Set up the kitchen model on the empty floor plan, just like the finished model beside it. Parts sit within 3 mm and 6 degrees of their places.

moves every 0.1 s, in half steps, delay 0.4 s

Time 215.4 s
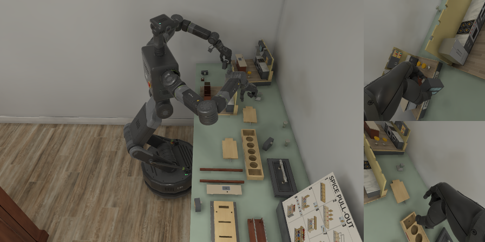C545 R592771567500600500588500548034t515513624i515580625m506544574r490540566l478539560e527729490 L577792704510597521412499547019t515477624i515430625m507456564r491459558l479460552e483724738

L503482376487470504500
L506498390486472502500e561488437
L511514427490480501500
L512524466
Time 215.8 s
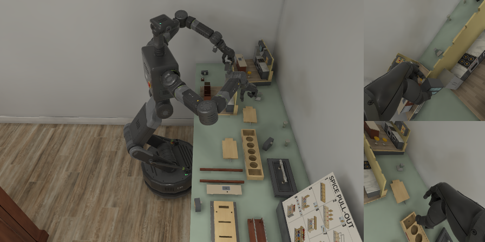C545 R592770567500600500588500548034t515513624i515580625m506544574r490540566l478539560e527729490 L578780679502599513404499528020t515477624i515430625m507455563r490458557l478459551e494714729

L511524495497496500500
L507516504
hold
hold
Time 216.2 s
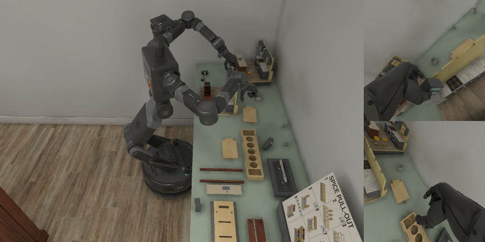C545 R592771567500600500588500548034t515513624i515580625m506544574r490540566l478539560e527729490 L579779658499600506401498511020t515477624i515430625m507455563r490458556l478458551e506712717

L497498500
hold
hold
hold
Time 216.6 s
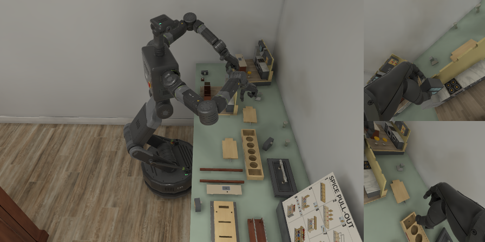C545 R592770567500600500587500548034t515513624i515580625m506544574r490540566l478539560e527729490 L581783656498600504400498508020t515477624i515430625m507455563r490458556l478458551e508714715

hold
L504500504
L511504506497498500500
L510512507
L503518506
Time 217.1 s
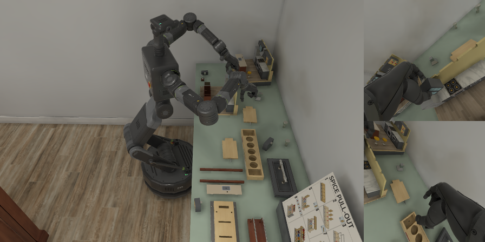C545 R592771567500600500588500548034t515513624i515580625m506544575r490540566l478539560e527729490 L581783656498600504400498508020t515477624i515430625m507455563r490458556l478458551e508714715

L497518506
L496516504
L497508508
L498502513501500499500
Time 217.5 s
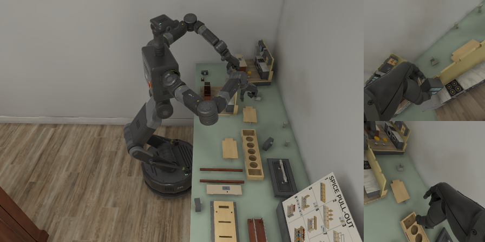C545 R592771567500600500588500548034t515513624i515580625m506544575r490540566l478539560e527729490 L583785657498600503400498508020t515477624i515430625m507455563r490458556l478458551e509716715

L497500508513500499500
L497504503528500498500e522478462
L499506496537500498500
L499506493537502498500
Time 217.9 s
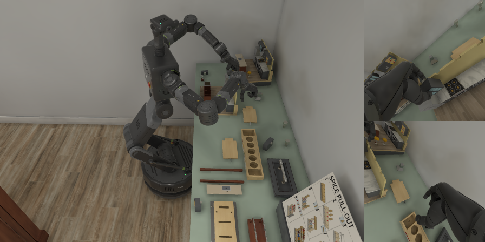C545 R592771567500600500588500548034t515513624i515580625m506544574r490540566l478539560e527729490 L583788658498600503400498508020t515478624i515430625m507455563r490458556l478458551e509718716

L497508494528502498500
L496508496521500499500
L497506497513500499500
hold
